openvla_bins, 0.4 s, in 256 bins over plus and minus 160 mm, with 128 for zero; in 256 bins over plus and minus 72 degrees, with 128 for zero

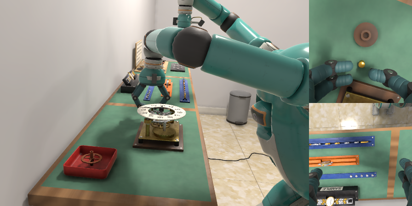R 116 -223 1224, -5 95 30, -8 29 -95, 126, tips 0 -75 146, 12 74 147, -12 74 147. L -16 21 1005, -8 95 29, 98 2 20, 22, tips 0 20 130, 12 -19 131, -12 -19 131. Base. Camera 355, 5 -95 -30

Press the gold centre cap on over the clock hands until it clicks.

128 128 128 128 128 128 255 128 128 128 128 128 128 128 128 128 127 134 132 128 129 128 44 128 128 128 128 128 128 128 128 128 128 128 128
